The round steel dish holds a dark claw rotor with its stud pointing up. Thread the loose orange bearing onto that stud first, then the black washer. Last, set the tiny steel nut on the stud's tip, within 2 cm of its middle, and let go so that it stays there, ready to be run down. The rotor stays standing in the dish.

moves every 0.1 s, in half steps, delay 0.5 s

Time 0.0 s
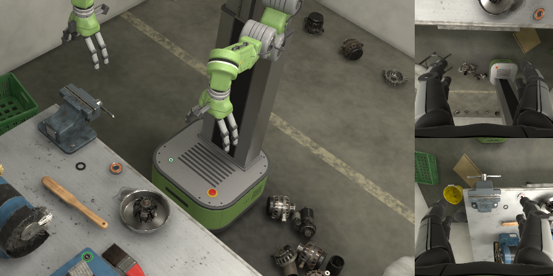C548 R441820617500600500574500433126t518426647i518574647m482574647r482426647e481785678 L539827554500600500425500566126t518574647i518426647m482426647r482574647e570793620

R501498504 L501498504
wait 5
L500498503
hold
hold
L498498504t500499500i500501500m500501500r500499500
L481502506497502503500t500494500i500506500m500506500r500494500
L460508508495502504500t500488500i500512500m500512500r500488500
L434514512494504505500t500489500i500512500m500512500r500489500
L414516514491506508500t500491500i500511500m500511500r500489500
L405518516491506511500t500494500i500511500m500511500r500489500
L404520517491506511500t500495500i500511500m500511500r500489500
L405520516491506511500t500495500i500511500m500511500r500489500
L407518515491506511500t500493500i500511497m500511497r500489497
L407518515491506511500t500492500i500511493m500511493r500489493
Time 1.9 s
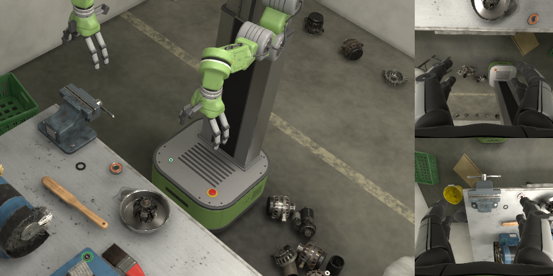C548 R441820617500600500574500433126t518426647i518574647m482574647r482426647e481785678 L531829555497600497426500568110t518563647i518437647m482437647r482563647e566796621

L405520516491506511500t500491500i500512487m500512487r500488487
L405518516491506511500t500491496i500505493m500505493r500495493
L405518516489506509500t500491493i500504493m500504493r500496493
L407518515489506509500t500492490i500503495m500503495r500497495
L410518515489506512500t500494492
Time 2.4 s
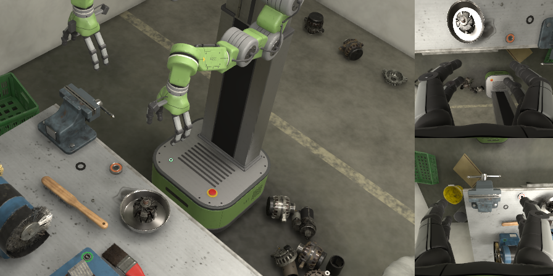C548 R441820617500600500574500433126t518426647i518574647m482574647r482426647e481785678 L505835559489599490430499572084t518553647i518454646m482454646r482546646e556803621

L425514512491506511500t500496494
L447510509494504508500t500497495
L474504504t500497498i500501500m500501500r500499500
L494500502t500498502i500504499m500504499r500495499
Lt500501501i500499500m500499500r500501500
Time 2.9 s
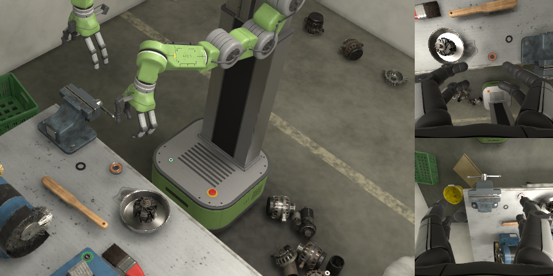C548 R441820617500600500574500433126t518426647i518574647m482574647r482426647e481785678 L479840562481597483434500575056t518538640i518466633m482466633r482534633e544807623

Lt500500499i500499500m500499500r500500499
Lt500499496r500502500
Lt500499497i500499500m500499500
L503498503
L504498505
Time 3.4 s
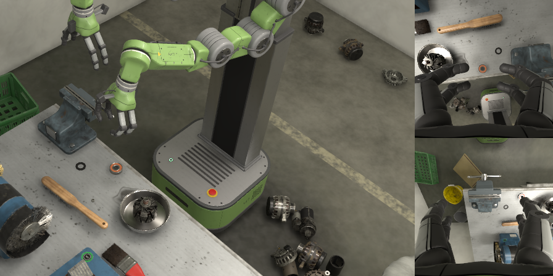C548 R441820618500600500574500433126t518426647i518574647m482574647r482426647e481785678 L466843563475595479437500577049t518533633i518468631m482468631r482532631e539808623

hold
hold
hold
R501502502e496500495 L501500502e496508495
R501512502e496512495 L501510502e497516497
R503526503e497530497 L504524502e497526497
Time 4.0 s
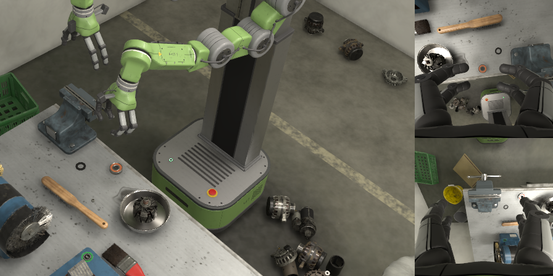C548 R441820618500600500574500433126t518426647i518574647m482574647r482426647e481785678 L467843563475595479437500577049t518532631i518468631m482468631r482532631e539808624

R503538503e496544495 L504536502e497538497
R503548503e496552495 L501550502e497550497
R501556502e497558497 L501556502e497554497
R501556502e497558497 L501556502e499552498
R503550503e497554497 L503552503e499548498
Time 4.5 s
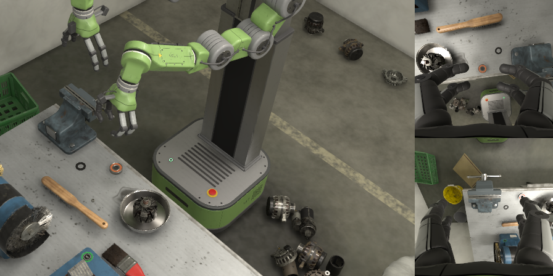C548 R441821617500600500574500433126t518426647i518574647m482574647r482426647e481786678 L467844564475595479437500577049t518532631i518468631m482468631r482532631e539810624

R504548505e497552497 L503548503e499546498
R503546503e497550497 L503544503e497544497
R501544502e496546495 L501542502e497544497
R501544502e497546497 L501544502e497544497
R503542503e497546497 L501542502e497542497
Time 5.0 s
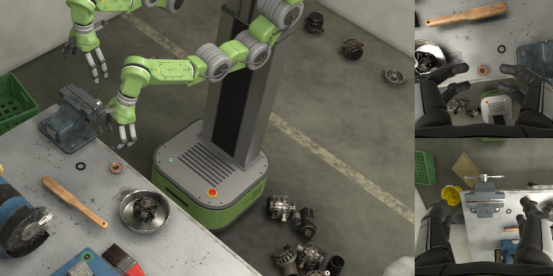C548 R441836617500600500574500433126t518426647i518574647m482574647r482426647e481799678 L467859564475595479437500577049t518532631i518468631m482468631r482532631e539823624

R503540503e497544497 L503540503e497542497
R503534503e497536497 L503534503e497538497
R503522503e497526497 L503524503e495530497
R501508502 L501508502
hold
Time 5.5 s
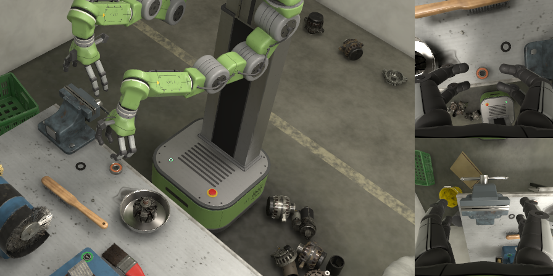C548 R441847617500600500574500433126t518426647i518574647m482574647r482426647e481812678 L467870564475595479437500577049t518532631i518468631m482468631r482532631e539836624

hold
hold
R503500503
L501502502
L502514499
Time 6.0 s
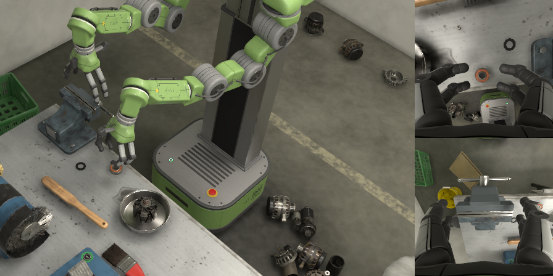C548 R441855617500600500574500433126t518426647i518574647m482574647r482426647e481820678 L467878564475595479437500577049t518532631i518468631m482468631r482532631e539844624

L502530499
L503550497
L502562496
L502558496
L502540499
L501522502
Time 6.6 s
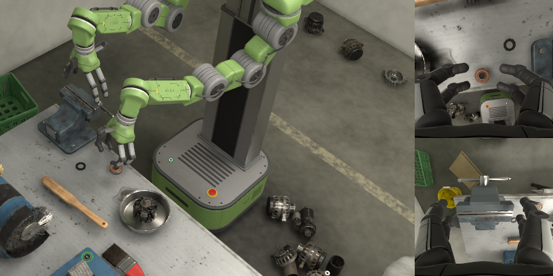C548 R441855617500600500574500433126t518426647i518574647m482574647r482426647e481820678 L467878564475595479437500577049t518532631i518468631m482468631r482532631e539845623

L503512503
hold
hold
hold
L501500502t500498500i500503500m500503500r500498500
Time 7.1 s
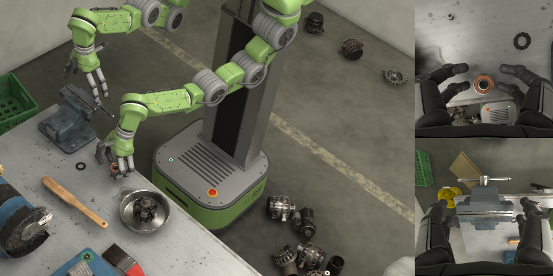C548 R441855617500600500574500433126t518426647i518574647m482574647r482426647e481820678 L467892562475595480437500577049t518532631i518468631m482468631r482532631e540851624

Lt500492500i500508500m500508500r500492500
Lt500499501i500502500m500502500r500498500
Lt500496498i500506498m500506498r500494498
Lt500496498i500508497m500508497r500492497
L501500502t500493497i500511496m500512496r500489496
Lt500495498
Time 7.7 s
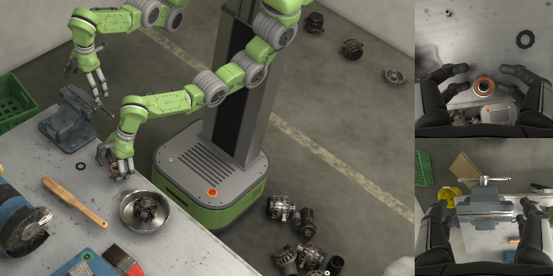C548 R441855617500600500574500433126t518426647i518574647m482574647r482426647e481820678 L467894562475595479437500577048t518532631i518468631m482468631r482532631e541852624

Li500504498m500510496
Lt500499500i500501500
hold
hold
hold
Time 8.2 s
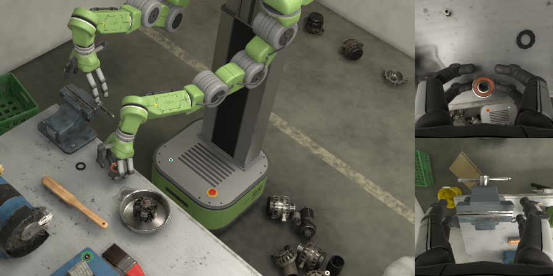C548 R441855617500600500574500433126t518426647i518574647m482574647r482426647e481820678 L467895562475595479437500577029t518524629i518479628m482474630r482526630e541852624

hold
L501496502
L503490500
L506480498
L515466487
L525456473500502500500
L539448456500504500500
L548444445
L554444437500504500500
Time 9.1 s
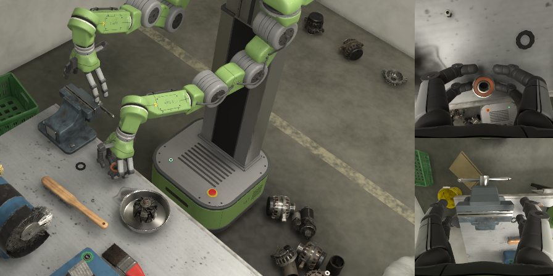C548 R441855617500600500574500433126t518426647i518574647m482574647r482426647e481820678 L467894562475595479437500577023t518521628i518483627m482474630r482527630e541852624

L556444436500504500500
L557446435500504500500
L557450435499504498500e516460452
L559452433499504498500e515460450
L556454436500504500500
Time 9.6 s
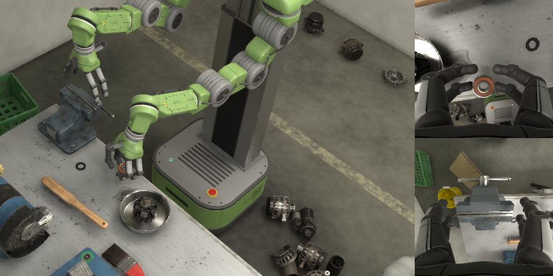C548 R441855617500600500574500433126t518426647i518574647m482574647r482426647e481820678 L475882551474594480438500579023t518521628i518483627m482474630r482527630e543846619

L548460445500504500500
L541468456
L529478472
L517484483
L509492492
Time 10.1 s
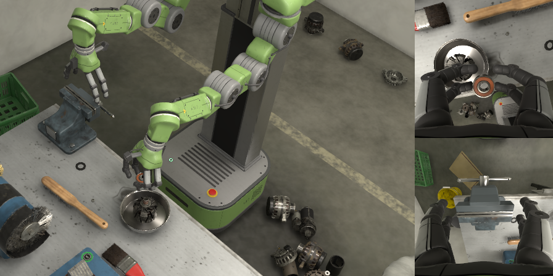C548 R441855617500600500574500433126t518426647i518574647m482574647r482426647e481820678 L490869533474595481442500581023t518521628i518483627m482474630r482527630e548835607

L504494499
L503496503
L503496503500502500500
hold
L501498504
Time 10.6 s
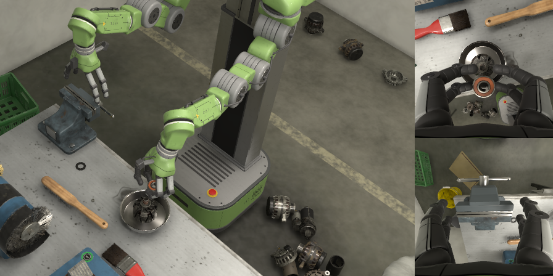C548 R441855617500600500574500433126t518426647i518574647m482574647r482426647e481820678 L498863523474595482443500582023t518521628i518483627m482474630r482527630e552826599

hold
hold
hold
hold
hold
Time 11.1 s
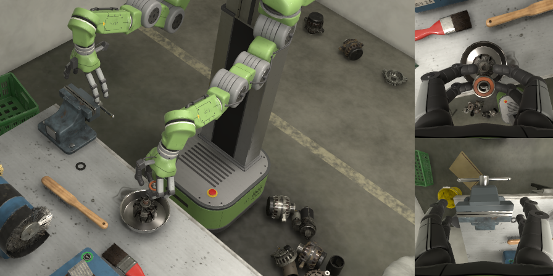C548 R441855617500600500574500433126t518426647i518574647m482574647r482426647e481820678 L499862523473595482444500583023t518521628i518483627m482474630r482527630e552825599

L501496507
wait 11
L489506494
L476516484
L473526484
L480532489
L488526495
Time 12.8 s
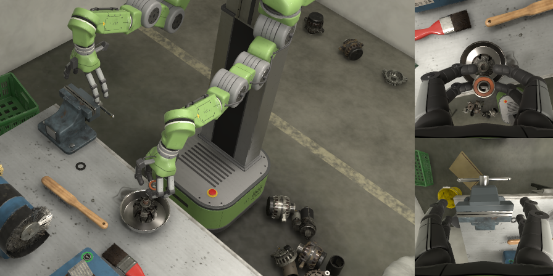C548 R441855617500600500574500433126t518426647i518574647m482574647r482426647e481820678 L498862523473595482444500583023t518521628i518483627m482474630r482527630e552825599

L496514501
L501504504
hold
hold
hold
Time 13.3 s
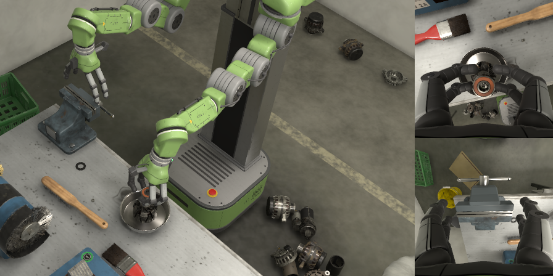C548 R441855617500600500574500433126t518426647i518574647m482574647r482426647e481820678 L494867520474595483444500583023t518521628i518483627m482474630r482527630e549822596

hold
hold
L502500506
L502504506
L502508506
L502510506
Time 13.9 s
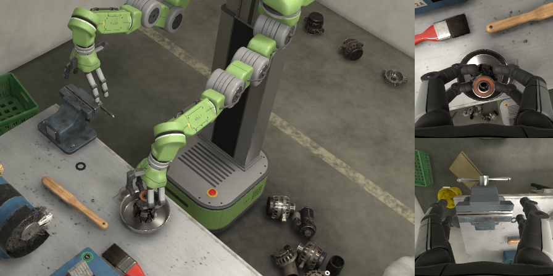C548 R441855617500600500574500433126t518426647i518574647m482574647r482426647e481820678 L493870519473595482444500583023t518521628i518483627m482474630r482527630e549823596

L501510504
L501510504
L501508504
L502508506
L502508506
L502508506
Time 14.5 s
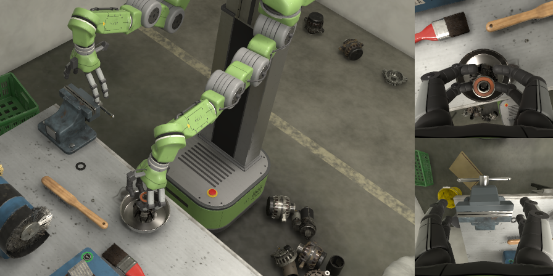C548 R441855617500600500574500433126t518426647i518574647m482574647r482426647e481820678 L493872519473595482444500583023t518521628i518483627m482474630r482527630e549825596

L501506504
hold
hold
hold
hold
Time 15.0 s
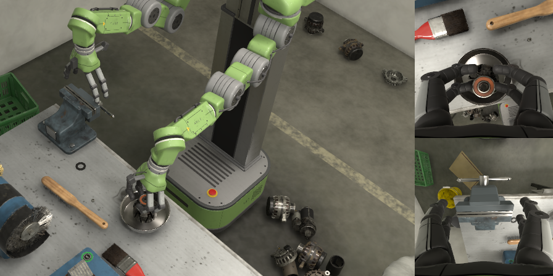C548 R441855617500600500574500433126t518426647i518574647m482574647r482426647e481820678 L493875519473595482444500583023t518521628i518483627m482474630r482527630e549826597

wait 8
Lm500509497
Lt500502501i500497501m500507498r500493498
L501498504t500507502i500491503m500500501r500499500
Lt500511503i500486504m500494502r500505502
Li500487504m500493502r500506502
Li500492502m500493502r500507502
Lm500497501r500503501
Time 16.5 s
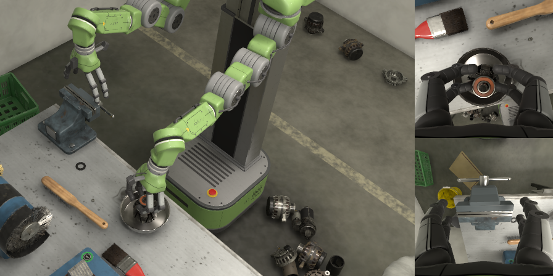C548 R441855617500600500574500433126t518426647i518574647m482574647r482426647e481820678 L493876519474595482444500583023t518521628i518483627m482474630r482526630e549827596

Lr500501500
hold
hold
hold
hold
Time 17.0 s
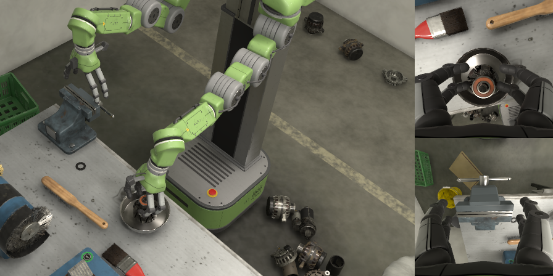C548 R441855617500600500574500433126t518426647i518574647m482574647r482426647e481820678 L493876519474595482444500583049t518532632i518468632m482467632r482533632e549827597

L502496506
L502488506
L501476507
L494460511498500501500
L484446519498502501500
L466444534497506503500e485482513
L448452550497508505500e477496522
L435474562498510507500
L427490566498510507500
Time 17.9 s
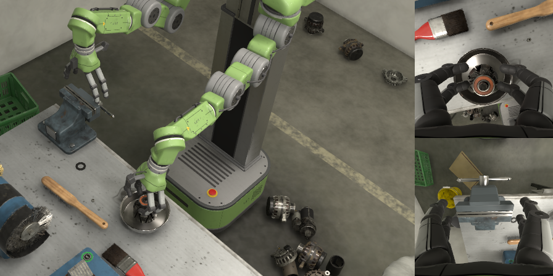C548 R441855617500600500574500433126t518426647i518574647m482574647r482426647e481820678 L493874519473595482444500583049t518532632i518467632m482467632r482533632e549826597

L427510566497510505500
L427518563495510507500
L429524564497512508500
L430528563497512508500
L432532562497510508500
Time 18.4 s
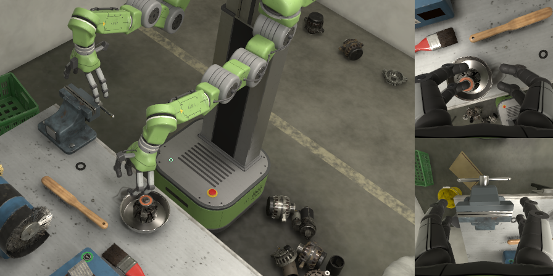C548 R441855617500600500574500433126t518426647i518574647m482574647r482426647e481820678 L482862529469593481448500586049t518532632i518467632m482467632r482533632e545824602

L433536560498510507500
L432538559498510507500
L433540558497510508500
L444538551495510507500
L454530542497508505500
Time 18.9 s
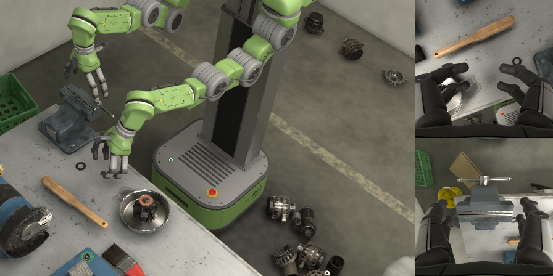C548 R441855617500600500574500433126t518426647i518574647m482574647r482426647e481820678 L462867545461590482457500590049t518532632i518467632m482467632r482533632e538831611

L468520530498506504500
L481514521498504504500
L492508512
L498502507
hold
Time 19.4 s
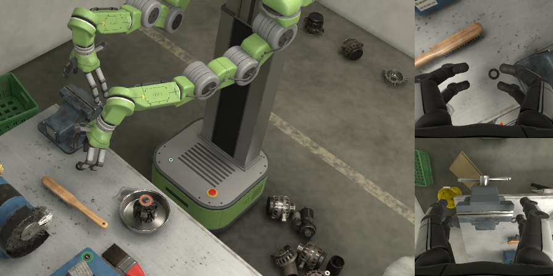C548 R441855617500600500574500433126t518426647i518574647m482574647r482426647e481820678 L444878560455587483465500594049t518532632i518467632m482467632r482533632e531838618

L503500503
hold
hold
hold
hold
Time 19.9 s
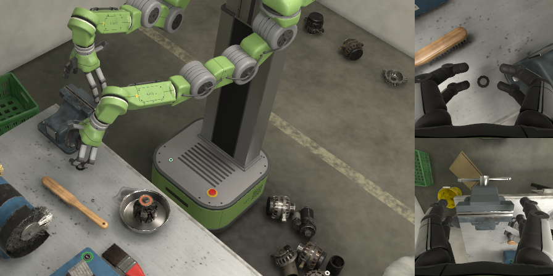C548 R441855617500600500574500433126t518426647i518574647m482574647r482426647e481820678 L438881565452586483468500595049t518532632i518467632m482467632r482533632e529840621

hold
L503498500
L504498499
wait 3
L504520502t500496499i500504499m500505498r500496499
L504542502r500495499
L504552502t500499500i500499500m500499500r500499500
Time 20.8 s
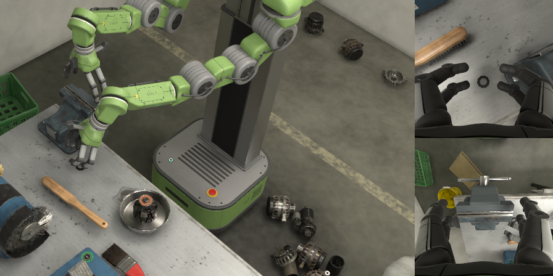C548 R441855617500600500574500433126t518426647i518574647m482574647r482426647e481820678 L438882565452586484468500595049t518532632i518467632m482467632r482533632e529840621

L503544500t500496499i500506498m500506498r500494498
L503532500t500499500i500502500m500502500r500498500
L504516502r500499500
L504506502i500499500r500501500
hold
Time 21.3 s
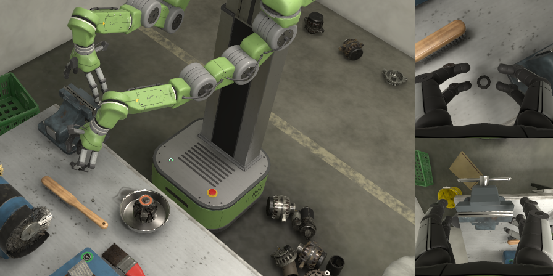C548 R441855618500600500574500433126t518426647i518574647m482574647r482426647e481820678 L438887564452586484468500595043t518529631i518470631m482470631r482530631e530843621

hold
hold
L501500504500502500500t500494500i500506500m500506500r500495500
L501500507t500488500i500512500m500511500r500489500
Lt500498500i500501500m500501500r500499500
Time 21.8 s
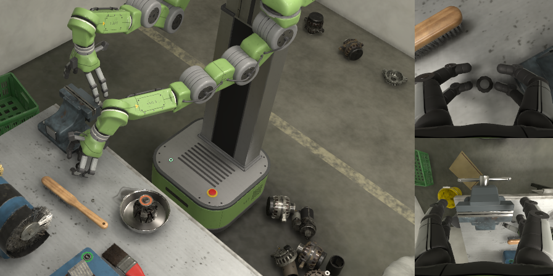C548 R441855618500600500574500433126t518426647i518574647m482574647r482426647e481820678 L438893564452586484468500595040t518528631i518472631m482472631r482527630e530846621

Lt500499498i500503498m500503498r500497498
Lt500498498i500505497m500506497r500494497
Lt500495498i500508497m500508497r500492497
Lt500496499
hold
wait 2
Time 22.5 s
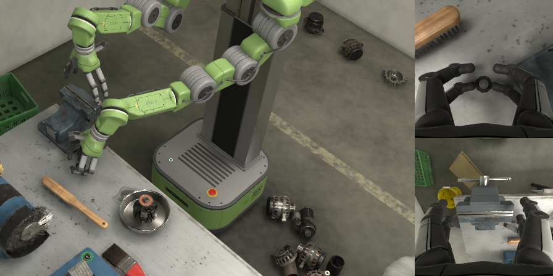C548 R441855617500600500574500433126t518426647i518574647m482574647r482426647e481820678 L438894565452586484469500595029t518522630i518477630m482478630r482522630e530846621

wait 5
L504490499
L510480496
L521470487500496500500
L534462478500490500500
L548452464500486500500
L561450455500484500500
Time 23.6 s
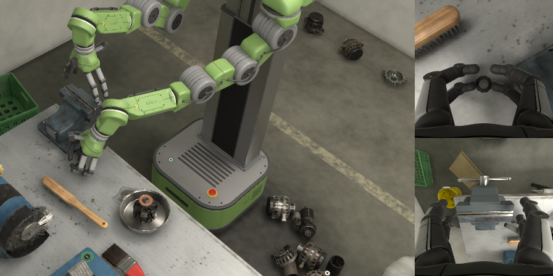C548 R441855617500600500574500433126t518426647i518574647m482574647r482426647e481820678 L438894565452586484469500595016t518517628i518485627m482479630r482522629e530846621

L569450448500482500500
L569454448500482500500
L570456447502482499500
L572460446502482499500
L572462446500482500500
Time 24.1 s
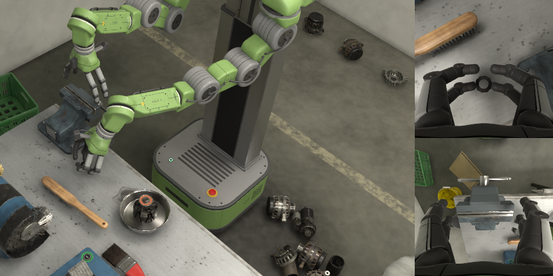C548 R441855617500600500574500433126t518426647i518574647m482574647r482426647e481820678 L443887561453586482464500593016t518517628i518485627m482479630r482521629e534845620

L572464446500482500500
L573464444500482500500
L573468444499482498500
L575474443499482498500
L572480443500482500500
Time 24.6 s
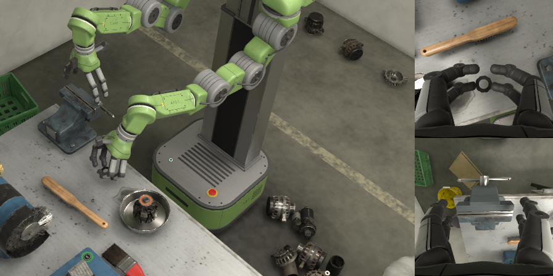C548 R441855617500600500574500433126t518426647i518574647m482574647r482426647e481820678 L463874544456586474448500586016t518517628i518485627m482479630r482521629e541842615

L563490451500486500500
L551500461499488498500
L534508478
L518512490
L509510498
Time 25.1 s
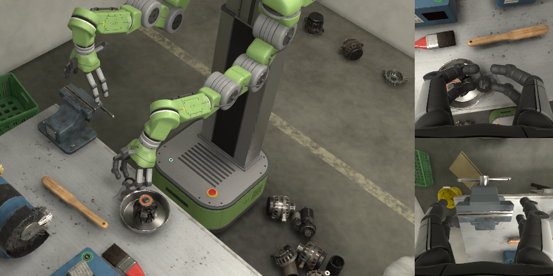C548 R441855617500600500574500433126t518426647i518574647m482574647r482426647e481820678 L482866529461586467435500576016t518517628i518485627m482479630r482521629e549838609

L503506500
hold
hold
hold
hold
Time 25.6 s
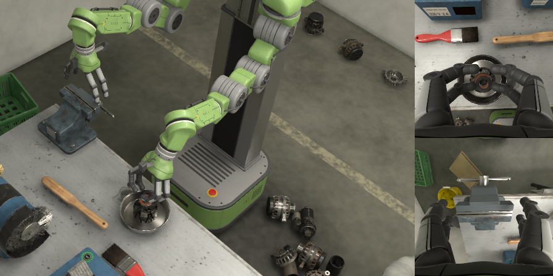C548 R441855617500600500574500433126t518426647i518574647m482574647r482426647e481820678 L494866519465586464429500570016t518517628i518485627m482479630r482521629e554837605

hold
L500498506
hold
L498498504
hold
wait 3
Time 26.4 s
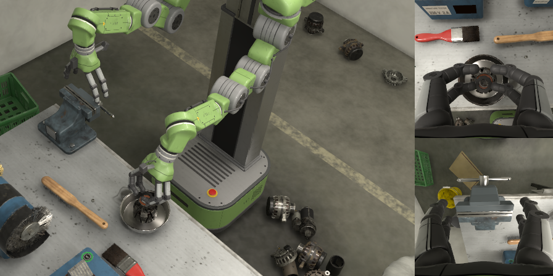C548 R441855617500600500574500433126t518426647i518574647m482574647r482426647e481820678 L494867519465586464429500570016t518517628i518485627m482479630r482521629e554838605

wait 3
L501504502
L501512502
L503514503
L501510504
L500506503
L500506503
hold
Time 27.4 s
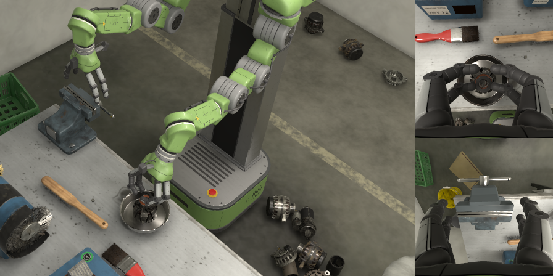C548 R441855617500600500574500433126t518426647i518574647m482574647r482426647e481820678 L494867519465586464429500570016t518517628i518485627m482479630r482521629e554838605

hold
hold
hold
hold
hold
